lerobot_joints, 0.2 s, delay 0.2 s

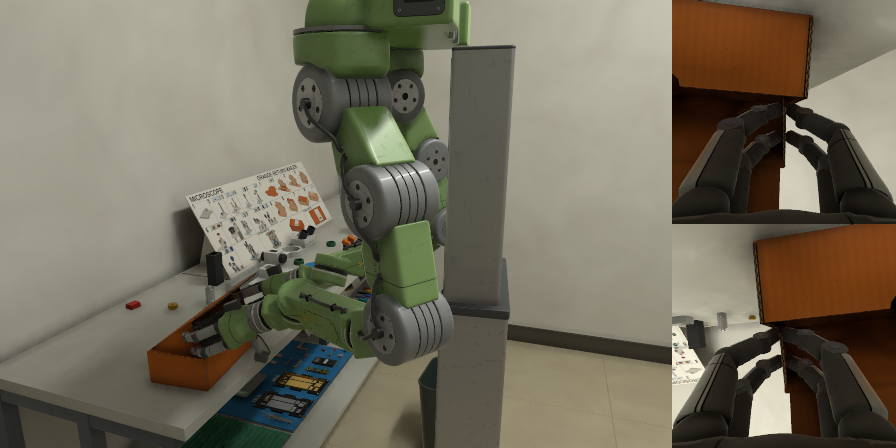R joints -44 -31 -1 117 103 56 155, 419 -100 103, 91 -3 -41, 7 99 8, 0, tips 19 -9 146, 18 4 145, -18 6 146, -18 -6 146. L joints -40 -41 16 108 105 49 154, 422 103 104, 91 0 -41, -3 100 -6, 0, tips 18 8 147, 18 -8 147, -18 -7 147, -18 9 147. Torso joints 748. Base. Camera -131 961 596, 27 -93 -25, -96 -27 -2
{"right_j1.pos": -43.9, "right_j2.pos": -31.4, "right_j3.pos": -1.1, "right_j4.pos": 117.2, "right_j5.pos": 103.0, "right_j6.pos": 56.0, "right_j7.pos": 154.8, "right_grip.pos": 0, "right_thumb_x.pos": 18.7, "right_thumb_y.pos": -8.6, "right_thumb_z.pos": 145.5, "right_index_x.pos": 18.4, "right_index_y.pos": 3.9, "right_index_z.pos": 144.7, "right_middle_x.pos": -18.4, "right_middle_y.pos": 6.1, "right_middle_z.pos": 145.7, "right_ring_x.pos": -18.4, "right_ring_y.pos": -6.4, "right_ring_z.pos": 145.8, "left_j1.pos": -40.2, "left_j2.pos": -41.1, "left_j3.pos": 15.5, "left_j4.pos": 108.3, "left_j5.pos": 105.2, "left_j6.pos": 48.9, "left_j7.pos": 154.2, "left_grip.pos": 0, "left_thumb_x.pos": 18.3, "left_thumb_y.pos": 8.2, "left_thumb_z.pos": 147.4, "left_index_x.pos": 18.4, "left_index_y.pos": -7.9, "left_index_z.pos": 146.5, "left_middle_x.pos": -18.4, "left_middle_y.pos": -7.5, "left_middle_z.pos": 146.9, "left_ring_x.pos": -18.4, "left_ring_y.pos": 8.6, "left_ring_z.pos": 146.6, "t1.pos": 748.0, "forward.pos": 0.0, "left.pos": 0.0, "turn_left.pos": 0.0}

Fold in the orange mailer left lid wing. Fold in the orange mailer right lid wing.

{"right_j1.pos": -43.6, "right_j2.pos": -31.3, "right_j3.pos": -1.0, "right_j4.pos": 117.1, "right_j5.pos": 103.2, "right_j6.pos": 55.7, "right_j7.pos": 154.5, "right_grip.pos": 0, "right_thumb_x.pos": 17.7, "right_thumb_y.pos": 14.4, "right_thumb_z.pos": 132.6, "right_index_x.pos": 19.4, "right_index_y.pos": -22.1, "right_index_z.pos": 128.7, "right_middle_x.pos": -18.4, "right_middle_y.pos": -25.5, "right_middle_z.pos": 124.3, "right_ring_x.pos": -18.4, "right_ring_y.pos": 24.2, "right_ring_z.pos": 125.7, "left_j1.pos": -44.6, "left_j2.pos": -46.2, "left_j3.pos": 18.5, "left_j4.pos": 113.4, "left_j5.pos": 108.6, "left_j6.pos": 56.4, "left_j7.pos": 147.0, "left_grip.pos": 10, "left_thumb_x.pos": 18.3, "left_thumb_y.pos": 17.2, "left_thumb_z.pos": 146.4, "left_index_x.pos": 18.4, "left_index_y.pos": -16.8, "left_index_z.pos": 146.3, "left_middle_x.pos": -18.4, "left_middle_y.pos": -16.4, "left_middle_z.pos": 146.5, "left_ring_x.pos": -18.4, "left_ring_y.pos": 17.7, "left_ring_z.pos": 145.6, "t1.pos": 747.9, "forward.pos": -0.1, "left.pos": -0.1, "turn_left.pos": 0.0}
